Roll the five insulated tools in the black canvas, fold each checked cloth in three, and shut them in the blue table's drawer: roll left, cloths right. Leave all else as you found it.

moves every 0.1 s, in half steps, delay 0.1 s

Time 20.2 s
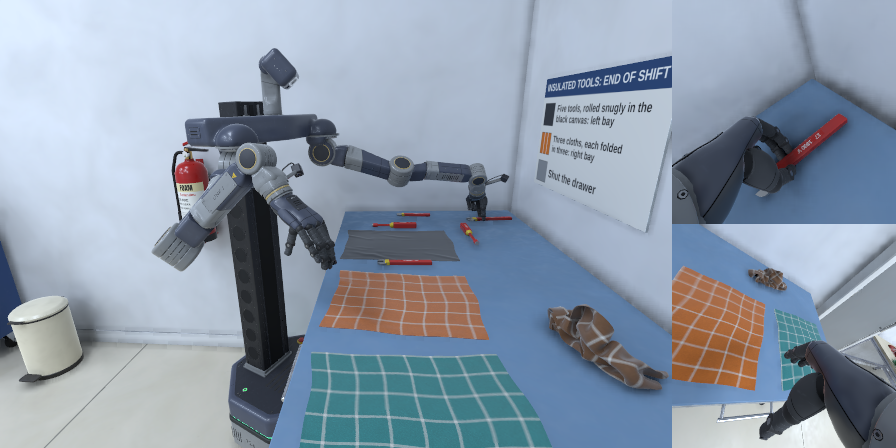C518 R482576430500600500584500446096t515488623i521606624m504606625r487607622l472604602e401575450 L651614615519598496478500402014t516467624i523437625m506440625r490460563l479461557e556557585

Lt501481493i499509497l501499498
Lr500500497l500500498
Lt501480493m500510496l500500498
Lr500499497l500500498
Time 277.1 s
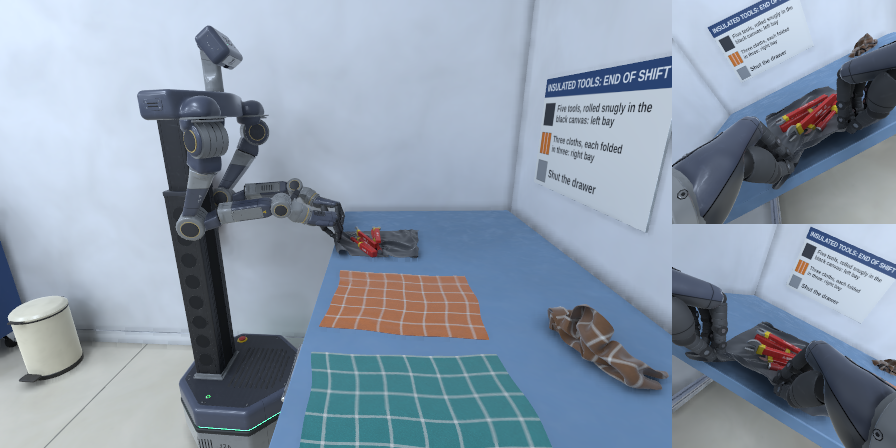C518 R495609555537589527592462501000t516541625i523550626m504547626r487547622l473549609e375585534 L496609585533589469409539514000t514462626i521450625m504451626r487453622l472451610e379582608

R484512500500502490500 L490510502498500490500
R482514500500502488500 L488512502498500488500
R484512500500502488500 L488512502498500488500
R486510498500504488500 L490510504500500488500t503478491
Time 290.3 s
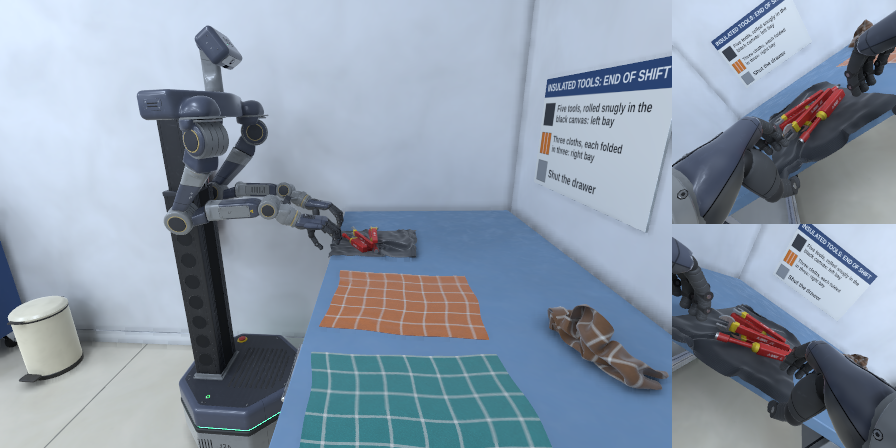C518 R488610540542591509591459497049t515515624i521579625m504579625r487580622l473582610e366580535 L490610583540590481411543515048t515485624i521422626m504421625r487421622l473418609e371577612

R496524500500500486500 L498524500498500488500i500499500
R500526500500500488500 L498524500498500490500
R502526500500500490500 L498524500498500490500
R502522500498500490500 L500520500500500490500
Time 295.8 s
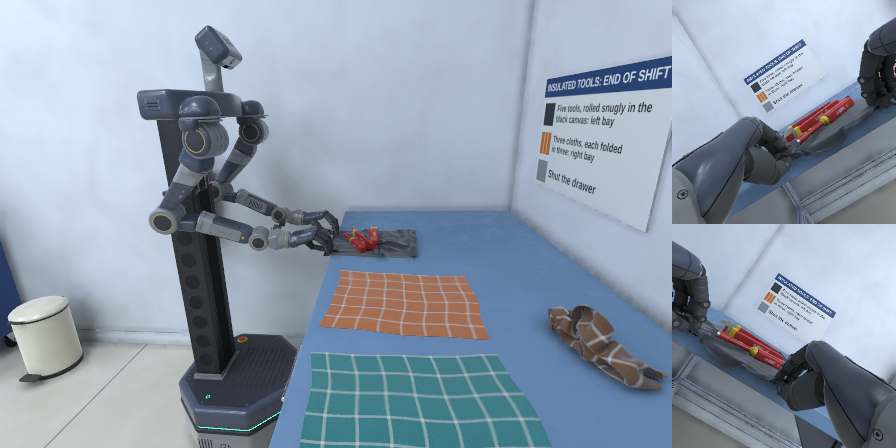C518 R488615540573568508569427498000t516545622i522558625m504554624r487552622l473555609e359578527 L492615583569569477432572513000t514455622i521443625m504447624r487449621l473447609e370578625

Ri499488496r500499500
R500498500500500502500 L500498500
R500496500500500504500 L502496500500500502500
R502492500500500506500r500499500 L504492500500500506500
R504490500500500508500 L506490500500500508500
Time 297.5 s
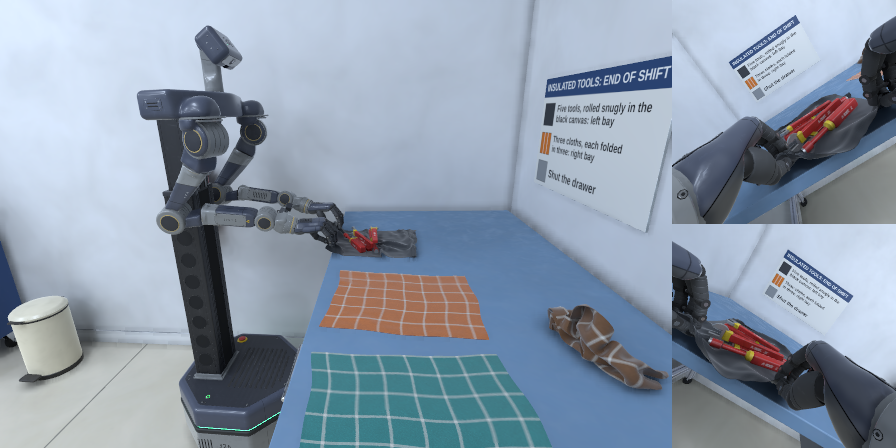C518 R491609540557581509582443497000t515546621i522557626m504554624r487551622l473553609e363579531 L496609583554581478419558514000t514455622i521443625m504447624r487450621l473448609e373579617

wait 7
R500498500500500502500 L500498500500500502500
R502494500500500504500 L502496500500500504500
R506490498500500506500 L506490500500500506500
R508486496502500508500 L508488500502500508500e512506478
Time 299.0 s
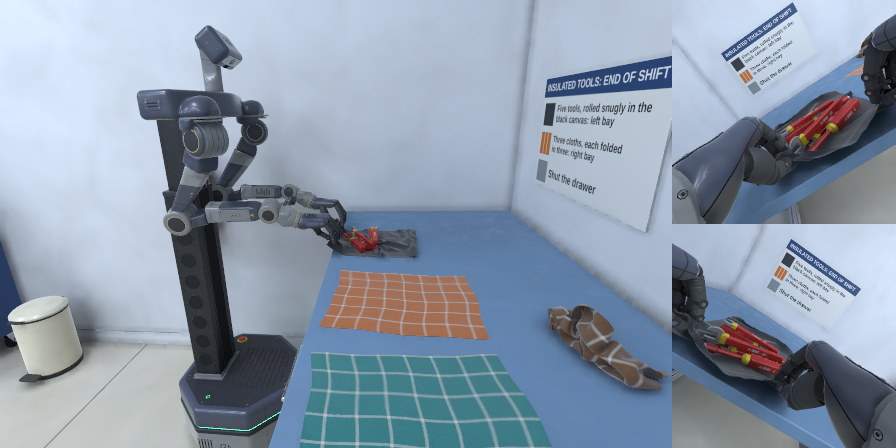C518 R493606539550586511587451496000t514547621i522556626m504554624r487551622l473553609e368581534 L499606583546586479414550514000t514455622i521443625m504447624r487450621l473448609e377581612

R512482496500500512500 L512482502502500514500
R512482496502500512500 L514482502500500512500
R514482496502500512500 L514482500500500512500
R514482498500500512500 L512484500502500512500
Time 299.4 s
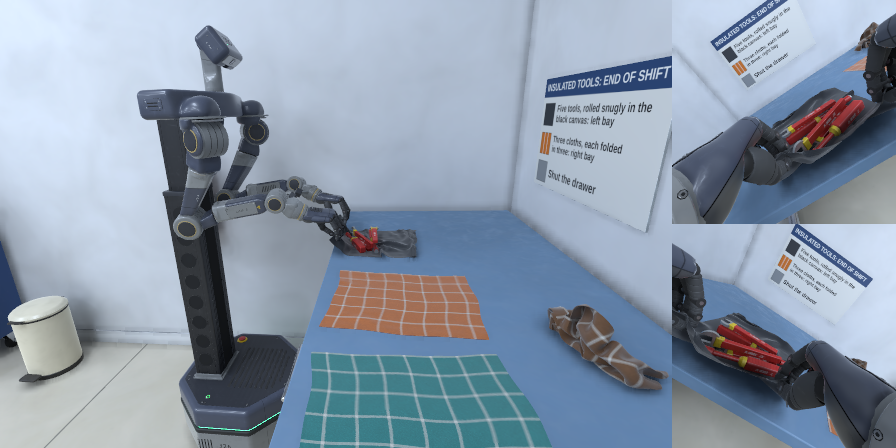C518 R496602538541591511591460495000t514547621i522556626m504554624r487551622l473553609e376585533 L502603583537591480410540515000t514455622i521443625m504447624r487450621l473448609e385585611

R512484498500500510500 L512484500502500510500
R512484498502500510500 L512484500500500510500
R514482498502500510500 L512482498500500510500
R514482498502500510500 L514484498502500510500
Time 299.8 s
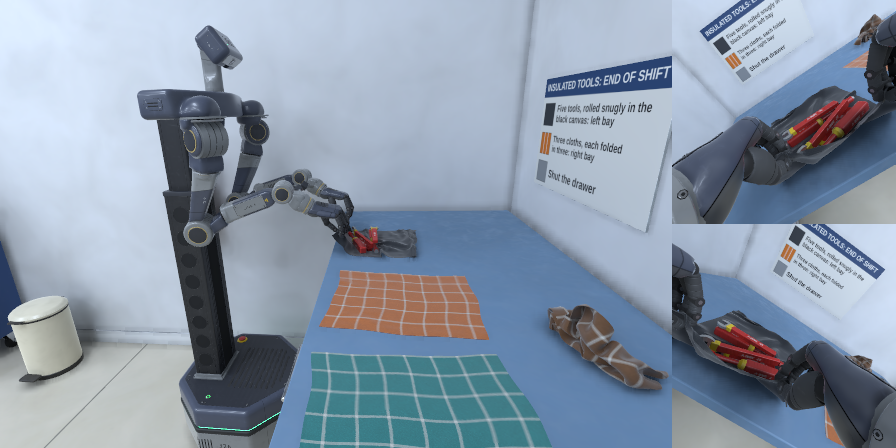C518 R499599537533594512594468495000t514547621i522556626m504554624r487551622l473553609e386590526 L504600583530594481407532515000t514455622i521443625m504447624r487450621l473448609e395589615

R514484498502500510500 L514484500502500510500
R514486496500500510500 L512484500500500510500
R514486498500500510500 L512486498500500510500
R514486498502500510500 L514488498500500510500
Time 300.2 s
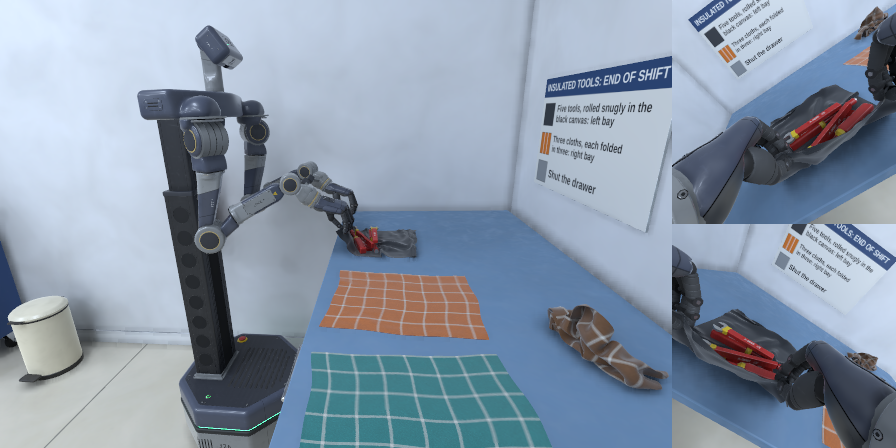C518 R502596537525596513597475495000t514547621i522556626m503554624r487551622l473553609e398592517 L507596583522596482404525515000t514455622i521443625m504447625r487450621l473448609e408592622

R516488498502500510500 L516488500500502510500
R518488498500500512500 L516488500502502512500
R518488498500500512500 L516490498502500512500
R518488498502500510500e558484459 L516492498502500510500e562488529
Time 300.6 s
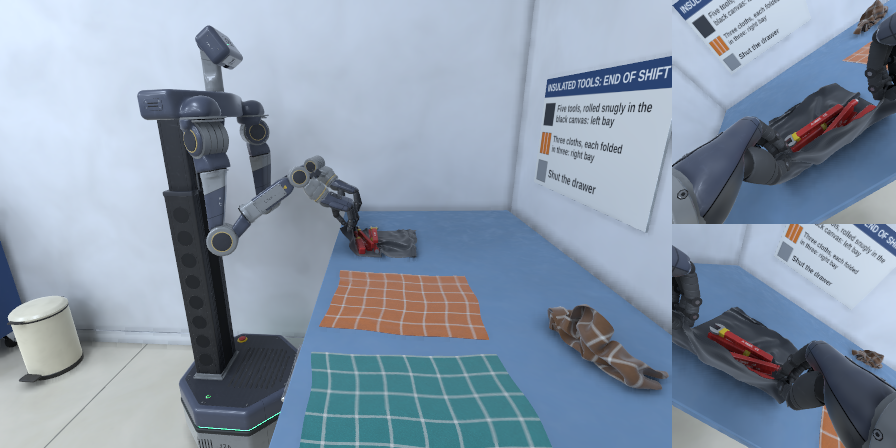C518 R506593536517598514598483494000t514547621i522556626m503554624r487551622l473553609e410591507 L511594582514598483403517516000t514455622i521443625m504447625r487450621l473448609e422592629

R514490498502500510500 L514492500500500510500
R512492498500500508500 L512492500500500508500
R508494500500500506500 L508494498500500506500
R506496500500500504500 L504496500
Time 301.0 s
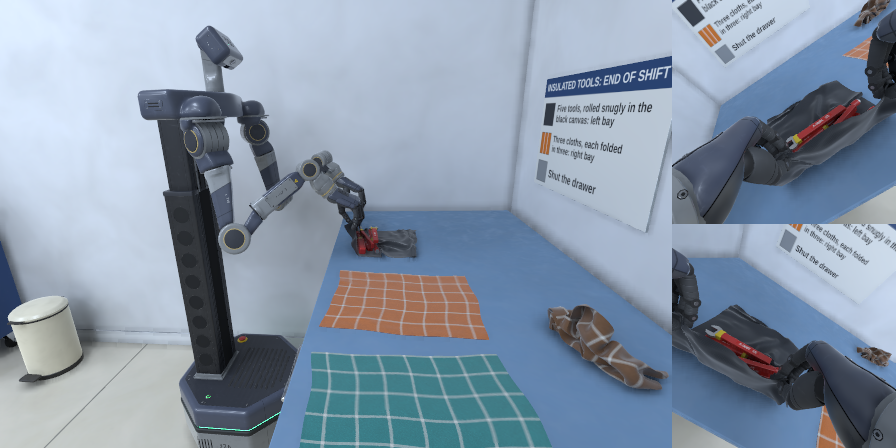C518 R509591536510598515599491494000t514547621i522556626m503554624r487551622l473553609e421588500 L514593582506598484402509516000t514455622i521443625m504447625r487450621l473448609e433589634

R502496498
L498498500500500500500
L498498500
hold
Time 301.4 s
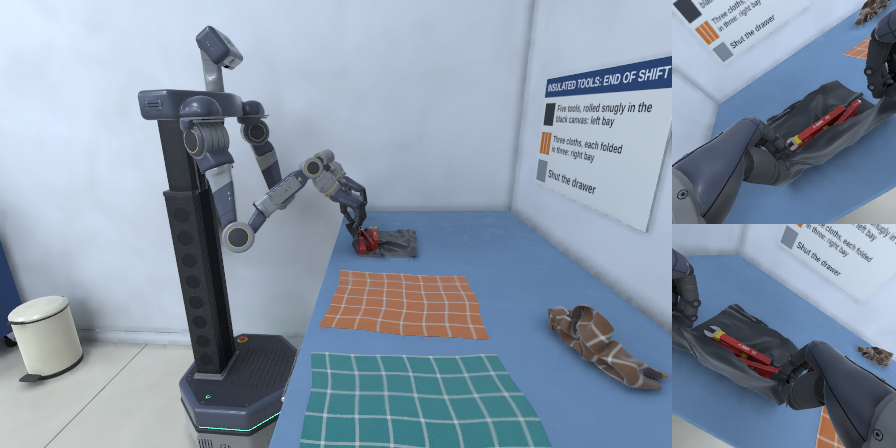C518 R510591536508599515600493494000t514547621i522556626m503554624r487551622l473553609e423587499 L515593582505599484402507516000t514455622i521443625m504447625r487450621l473448609e435588634

hold
hold
hold
L496498500
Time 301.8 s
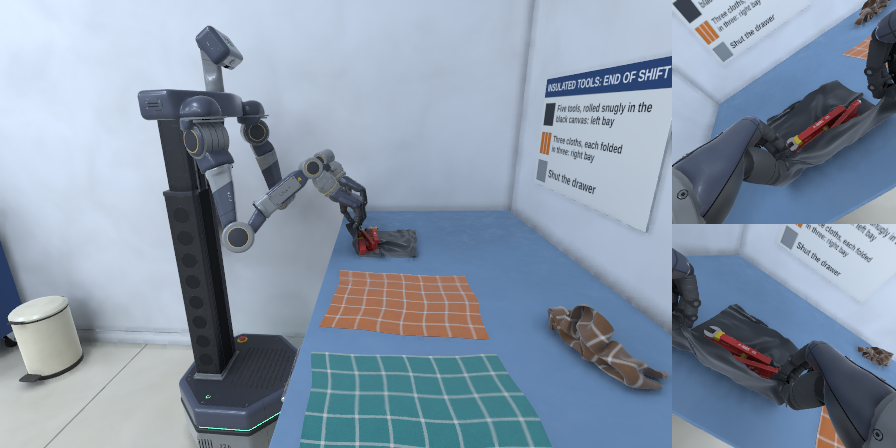C518 R510591536508599515600493494000t514547621i522556626m503554624r487551622l473553609e423587499 L515593582505599484402507516000t514455622i521443625m504447625r487450621l473448609e435588634

hold
hold
hold
hold
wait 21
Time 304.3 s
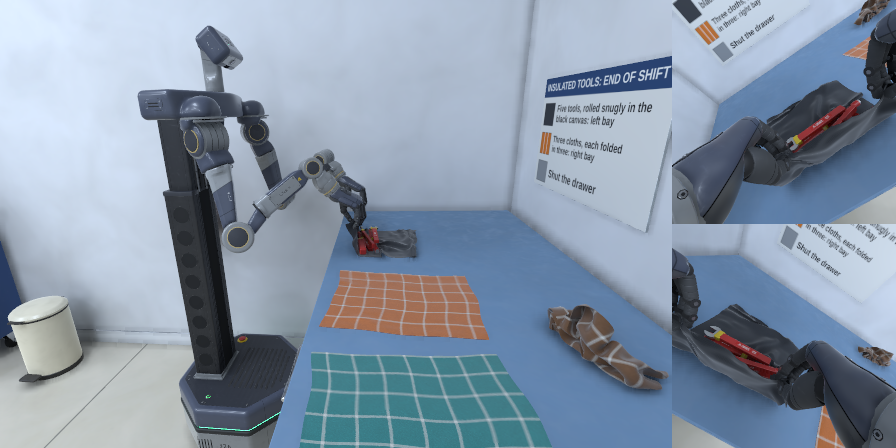C518 R510591536508599515600493494000t514547621i522556626m503554624r487551622l473553609e423587499 L515592582505599484402507516000t514455622i521443625m504447625r487450621l473448609e435588634

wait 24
R500498500500500502500 L500498500500500502500
R500498500502500506500 L500498500502500506500
R502498500502500508500 L502498500502500510500
R504498500500500512500 L504498500500500512500
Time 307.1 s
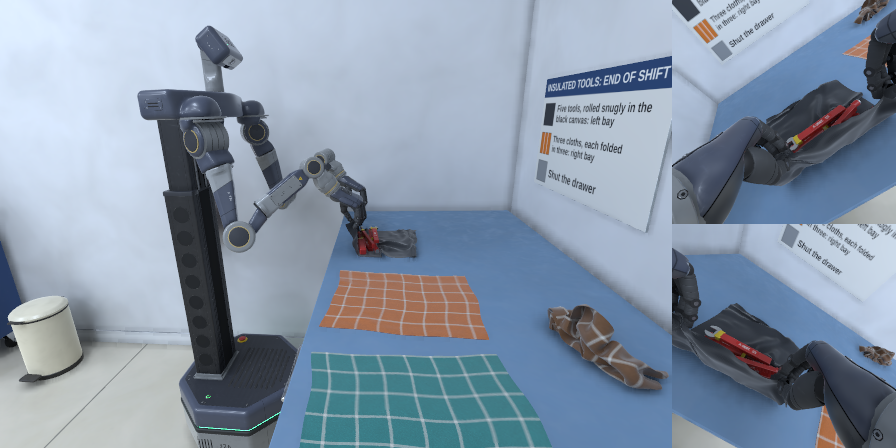C518 R510591536506599515600495494000t514547621i522556626m503554624r487551622l473553609e425587498 L515592582503599484401505516000t514455622i521443625m504447625r487450621l473448609e437588635

R506498498500500514500 L506498500500500514500
R508498498502500516500 L508496500502500516500
R508498498502500518500 L508496500502500518500
R508496498502500518500 L508496500502500518500
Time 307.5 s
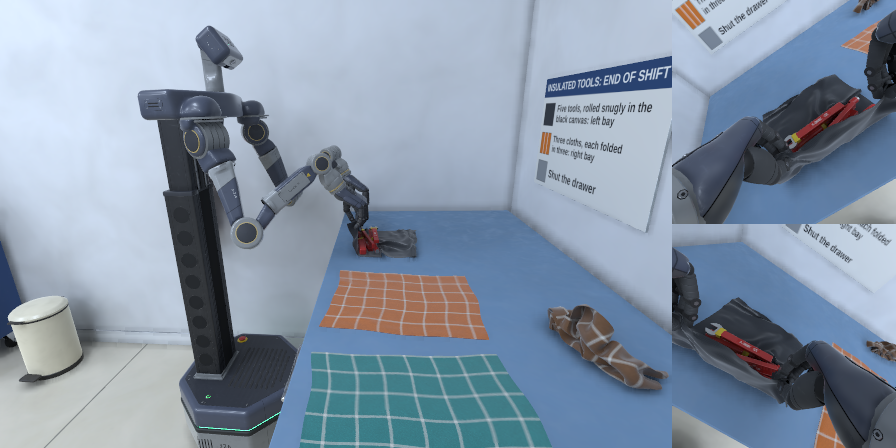C518 R512591536495599516600506494000t514547621i522556626m503554624r487551622l473553609e432583496 L516592582492599485401494516000t514455622i521443625m504447625r487450621l473448609e445584636

R506496500502500518500 L508496500502500518500
R506496500502500518500 L506496500502500518500
R506498498502500518500 L506496500502500518500
R508498498502500518500 L506496498502500516500
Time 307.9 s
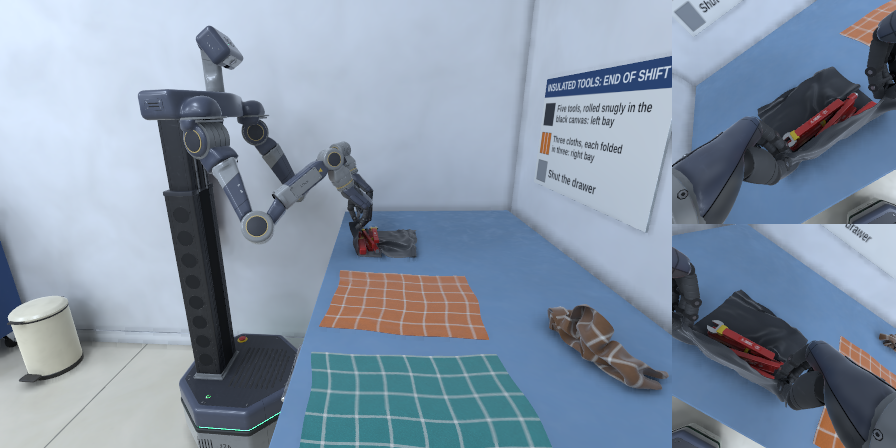C518 R513590535482597518598520494000t514547621i522556626m503554624r487551622l473553609e440579495 L518592582478597487403480516000t514455622i521443625m504447625r487450621l473448609e454580636

R508498498502500518500 L508496500502500516500
R506498500502500516500 L508496500502500518500
R506498500502500514500 L506496500500500516500
R504496500500500514500 L504498500500500512500
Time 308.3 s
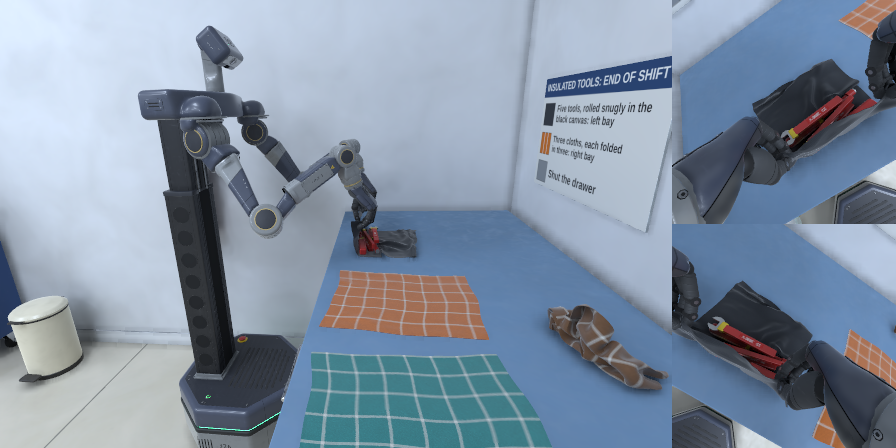C518 R515590535469593519594533495000t514547621i522556626m503554624r487551622l473553609e447574495 L519591582465593488407467515000t514455622i521443625m504447625r487450621l473448609e461575635

R502496500500500510500 L502498500502500508500
R500498498500500506500 L500496500502500506500
hold
R498498500
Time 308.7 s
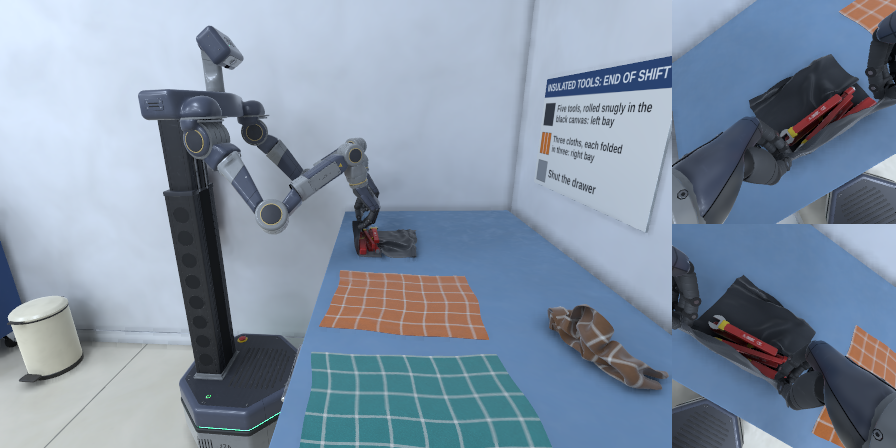C518 R515590535461590520591541495000t514547621i522556626m503554624r487551622l473553609e450571495 L520591582458590489410460515000t514455622i521443625m504447625r487450621l473448609e464573633

hold
hold
hold
hold
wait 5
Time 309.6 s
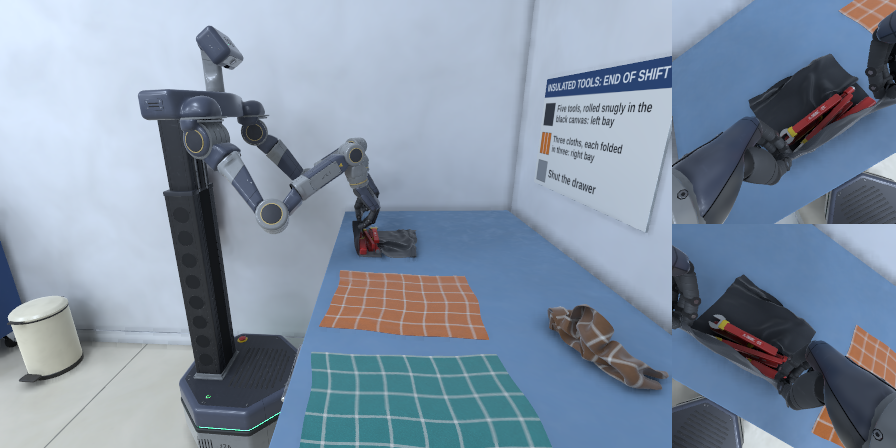C518 R515590535461590520591541495000t514547621i522556626m503554624r487551622l473553609e450571495 L520591581458590489410460515000t514455622i521443625m504447625r487450621l473448609e464572633

hold
R502500500 L502500500500500502500
R506500500502500502500 L506500500
R512500498502500504500 L512500498500500504500
R516500498500500504500 L514500498500500506500
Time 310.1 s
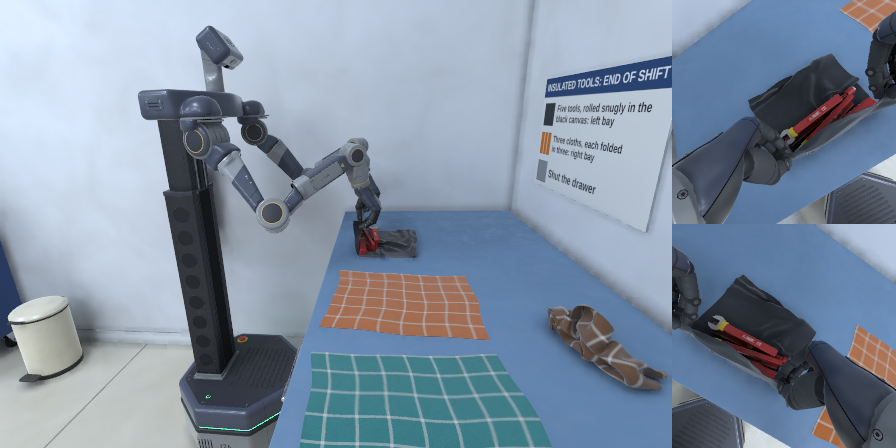C518 R517590535460589520591542495000t514547621i522556626m503554624r487551622l473553609e451571495 L521591581457590489410459515000t514455622i521443625m504447625r487450621l473448609e465572633

R520502498500500506500 L518502498500500506500
R524504498500500508500 L522502500500500506500
R524504498500500508500 L522504498500500508500
R522506498500500508500 L520504498502500508500
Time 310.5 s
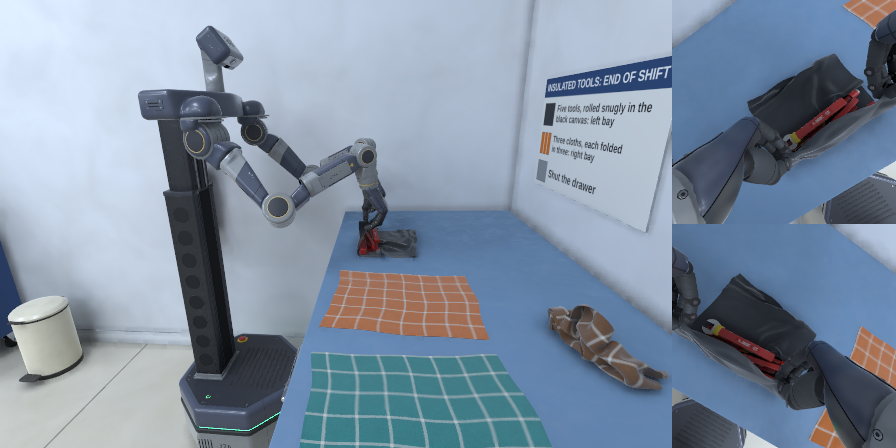C518 R522591534455587520588547496000t514547621i522556626m503554624r487551622l473553609e455567496 L526592581452587490413454515000t514455622i521443625m504447625r487450621l473448609e469568632

R522508496502500508500 L520506498502500508500
R522508498502500506500 L520506498500500508500
R520512498500500506500 L520510498500498508500
R518514498500500508500 L518514498502498508500
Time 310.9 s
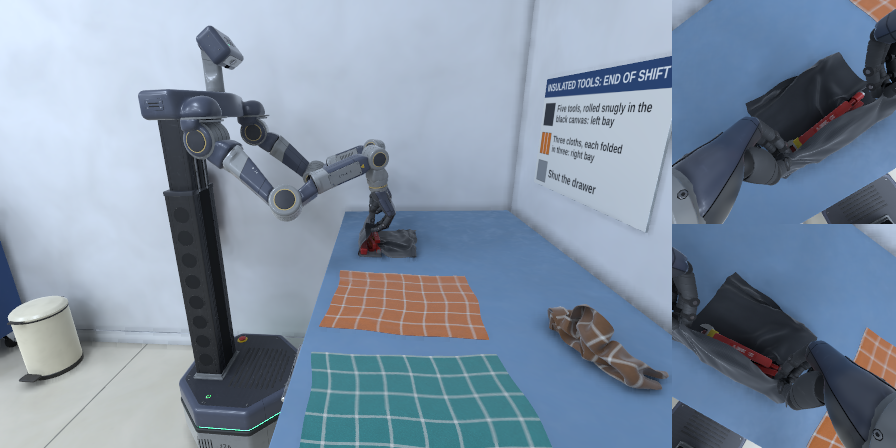C518 R527593534450584521585552496000t514547621i522556626m503554624r487551622l473553609e460563498 L530593580446583490416447515000t514455622i521443625m504447625r487450621l473448609e473564629

R518516498500500508500t503510496 L518516500502500508500
R518518498500500508500 L516518498500500506500
R516518498502500508500 L514518498500500506500
R514518498502500506500m501497499 L514516500500500508500
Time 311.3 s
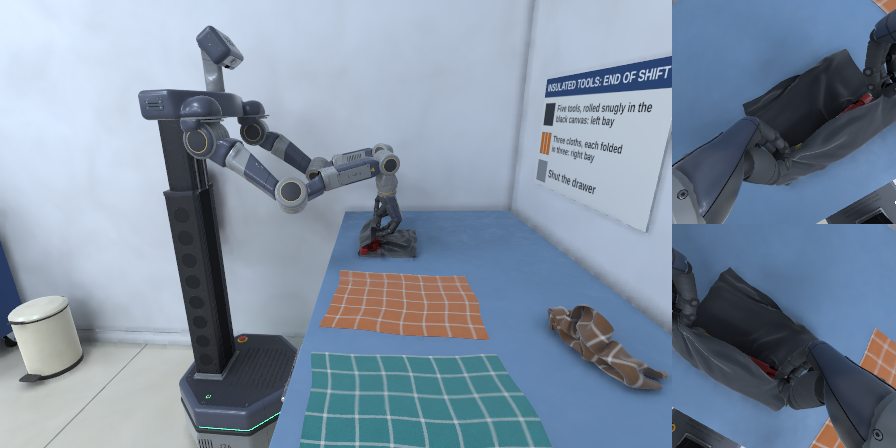C518 R531597533444580521581558497000t514547621i522556626m503554624r487551622l473553609e464558501 L534597580441580491420442514000t514455622i521443625m504447625r487450621l473448609e477560626

R512520498500500506500 L512518498500500506500
R510520498500502506500 L510518500502500506500
R508518500500500504500 L506516500
R506514500500500504500 L504514500500500504500
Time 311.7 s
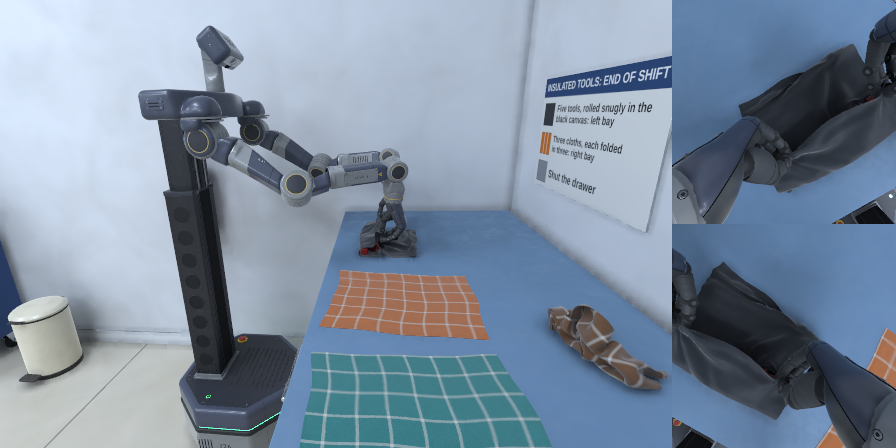C518 R534601533440576522578562497000t514547621i522556626m504554624r487551622l473553609e468553504 L537601580436577491423437514000t514455622i521443625m504447625r487450621l473448609e479556622

R504510500 L502512500
R502506500500500502500 L502506500500500502500
R498504500
hold
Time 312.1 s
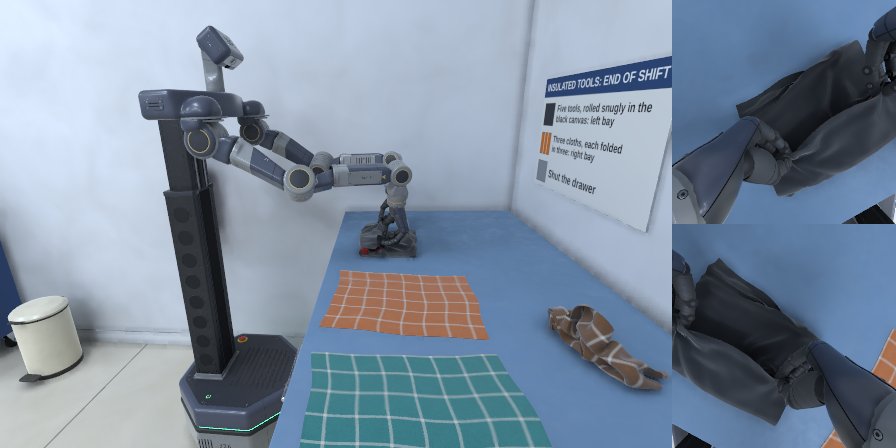C518 R535604533438575522576564497000t514547621i522556626m504554624r487551622l473553609e470550506 L538604579434575491425436514000t514455622i521443625m504447625r487450621l473448609e481554620

hold
hold
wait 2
R496498498
hold
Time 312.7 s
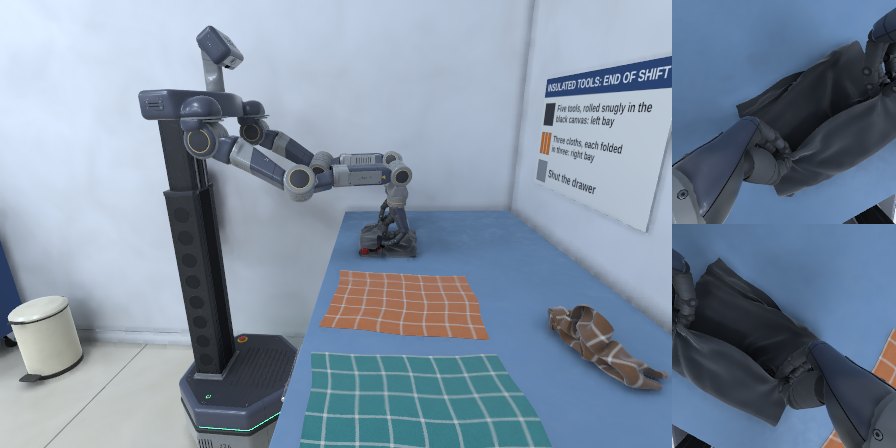C518 R535604533438575522577564497000t514547621i522556626m504554624r487551622l473553609e470550506 L538604579435575491425436514000t514455622i521443625m504447625r487450621l473448609e481553620

hold
hold
hold
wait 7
R498500500
